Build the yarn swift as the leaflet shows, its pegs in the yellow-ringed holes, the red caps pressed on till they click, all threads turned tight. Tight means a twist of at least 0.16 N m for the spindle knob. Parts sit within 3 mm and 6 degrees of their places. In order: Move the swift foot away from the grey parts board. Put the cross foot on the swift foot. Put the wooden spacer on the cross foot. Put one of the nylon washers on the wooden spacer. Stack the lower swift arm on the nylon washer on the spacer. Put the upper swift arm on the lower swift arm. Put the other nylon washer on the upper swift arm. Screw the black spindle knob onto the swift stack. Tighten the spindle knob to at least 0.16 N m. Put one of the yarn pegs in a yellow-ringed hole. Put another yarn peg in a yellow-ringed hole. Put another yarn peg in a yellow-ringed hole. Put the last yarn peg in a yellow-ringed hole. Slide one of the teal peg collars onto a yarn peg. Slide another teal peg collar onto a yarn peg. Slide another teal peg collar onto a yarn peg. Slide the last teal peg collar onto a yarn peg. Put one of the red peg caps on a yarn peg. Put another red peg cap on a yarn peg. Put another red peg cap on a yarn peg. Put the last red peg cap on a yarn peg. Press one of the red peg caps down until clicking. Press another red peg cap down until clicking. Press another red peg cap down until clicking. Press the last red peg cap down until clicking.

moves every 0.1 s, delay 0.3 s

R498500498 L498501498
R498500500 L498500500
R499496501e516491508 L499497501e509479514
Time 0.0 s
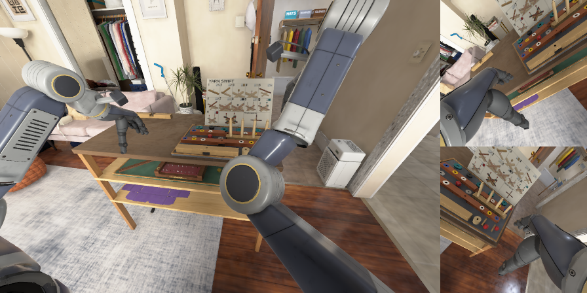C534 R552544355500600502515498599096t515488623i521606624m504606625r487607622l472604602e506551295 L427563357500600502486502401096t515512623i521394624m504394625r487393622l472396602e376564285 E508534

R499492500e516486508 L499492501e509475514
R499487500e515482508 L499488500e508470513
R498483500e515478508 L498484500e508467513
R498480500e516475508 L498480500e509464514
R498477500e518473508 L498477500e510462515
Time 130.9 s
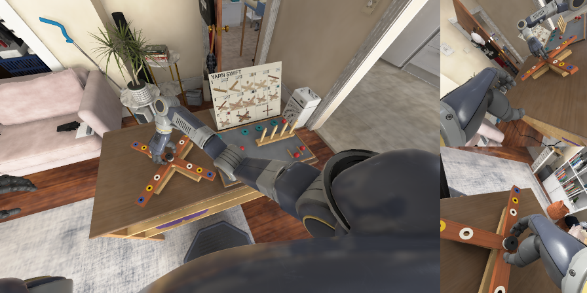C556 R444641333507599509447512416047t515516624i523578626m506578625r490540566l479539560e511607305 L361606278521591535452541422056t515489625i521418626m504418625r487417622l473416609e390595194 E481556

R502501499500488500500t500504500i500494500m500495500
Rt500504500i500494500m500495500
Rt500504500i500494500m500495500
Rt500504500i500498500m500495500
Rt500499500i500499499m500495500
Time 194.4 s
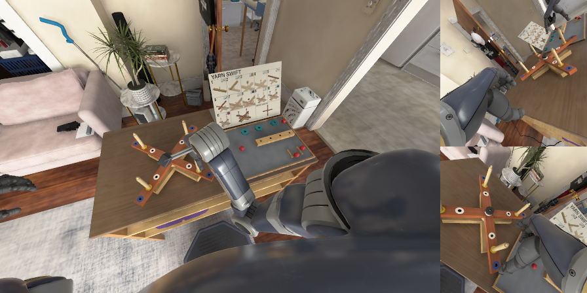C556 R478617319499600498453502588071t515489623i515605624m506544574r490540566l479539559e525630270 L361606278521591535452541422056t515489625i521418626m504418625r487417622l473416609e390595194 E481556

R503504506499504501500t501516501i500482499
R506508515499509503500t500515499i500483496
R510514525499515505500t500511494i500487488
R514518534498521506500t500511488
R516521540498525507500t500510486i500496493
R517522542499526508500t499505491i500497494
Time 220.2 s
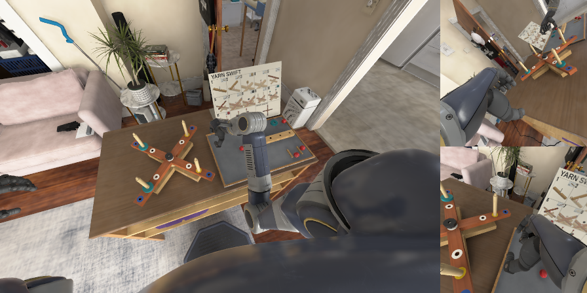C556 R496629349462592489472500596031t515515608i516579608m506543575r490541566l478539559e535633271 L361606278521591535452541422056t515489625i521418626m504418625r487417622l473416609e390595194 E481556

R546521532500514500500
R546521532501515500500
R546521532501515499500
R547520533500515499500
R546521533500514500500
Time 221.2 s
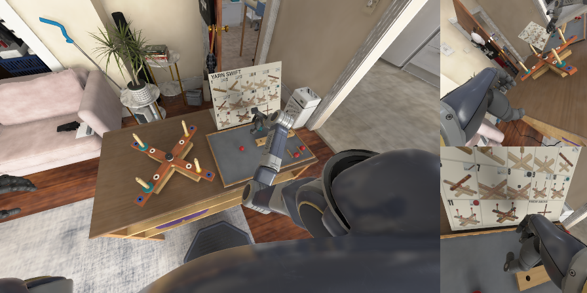C556 R546651385461592509525501597031t515515608i516579608m506543575r490541566l478539559e534629284 L361606278521591535452541422056t515489625i521418626m504418625r487417622l473416609e390595194 E481556

R509504506501503499500
R503501502
hold
hold
hold
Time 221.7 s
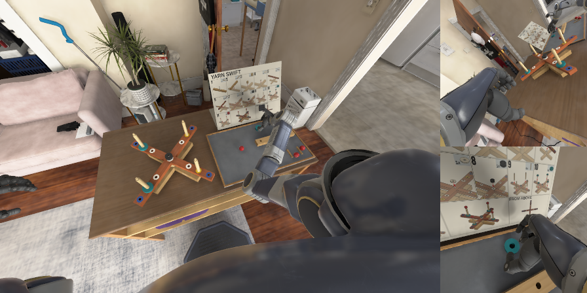C556 R557656393463592514536501593031t515515608i516579608m506543575r490541566l478539559e535626293 L361606278521591535452541422056t515489625i521418626m504418625r487417622l473416609e390595194 E481556

hold
hold
R501502500
hold
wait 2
R501504500500504500500
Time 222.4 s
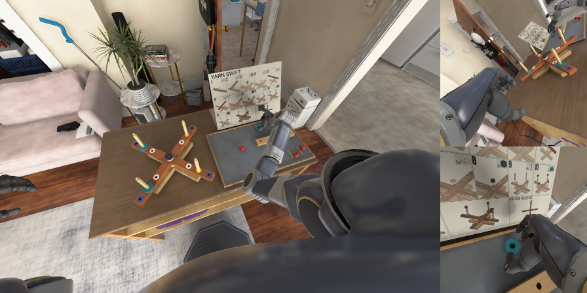C556 R557656393464592514536500593031t515515608i516579608m506543575r490541566l478539559e535626293 L361606278521591535452541422056t515489625i521418626m504418625r487417622l473416609e390595194 E481556

R502509501500508500500
R502516501500507500500e494500498
R502521500500505500500t501503499i501496500
R502520500t501505499i501495500
R502516499500501500500
R501509499t500505499i500495499
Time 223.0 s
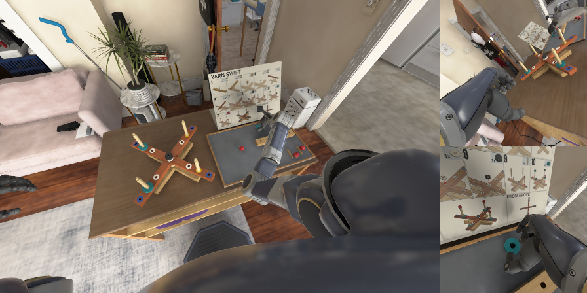C556 R557659394465592516543500590031t515515608i516579608m506543575r490541566l478539559e534626291 L361606278521591535452541422056t515489625i521418626m504418625r487417622l473416609e390595194 E481556

Ri500494500
Rt500503500
Rt500499500i500499499m500500499
R501502500t500502499i500497498m500500497r500500498l501501498
Rt501505498i501495497r500500497
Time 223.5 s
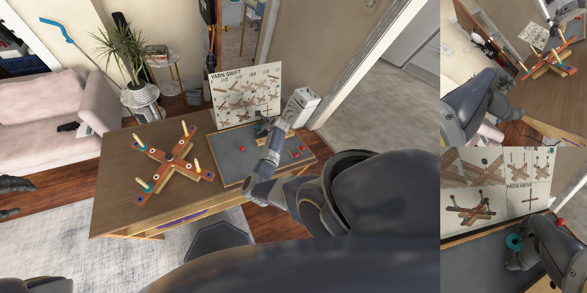C556 R557666394465592518546500589022t516521606i517572608m506543575r490541566l478539559e534627290 L361606278521591535452541422056t515489625i521418626m504418625r487417622l473416609e390595194 E481556

Ri501495498m500500497r500500497l501501497
Rt500506499i501493499m500500497r500500497
Rt500504500i501495500m500500497r500500497l500500498
Rt499502500i500497500m500500497r500500497l500500498
R501497500t500502499m500500497l500500498
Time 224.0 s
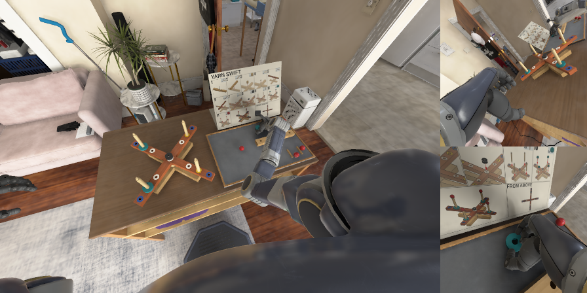C556 R558666394465592517546501589021t517521606i517571607m506543572r490541563l479540558e534627290 L361606278521591535452541422056t515489625i521418626m504418625r487417622l473416609e390595194 E481556

R500491499m500501498r500501498l500501498
R493483498500497500500r500501499l500501499
R483476496500493501500
R470472494500487501500
R458472491500482500500
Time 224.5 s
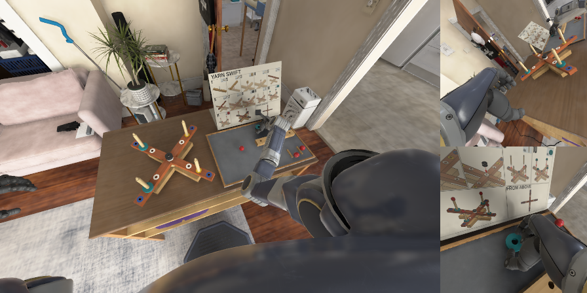C556 R557664394465592517546500589021t517522606i517571608m506544567r490541559l478540554e533627290 L361606278521591535452541422056t515489625i521418626m504418625r487417622l473416609e390595194 E481556

R450473489500479500500i501496498
R447475488500478500500t500503499i501495498m500500499
R446476489500477500500t500504499i501494498m500500498r500501499l500500499
R446477489499477501500m500500498r500501498
R446477489499477501500t500505499i501493498m500500498l500501498
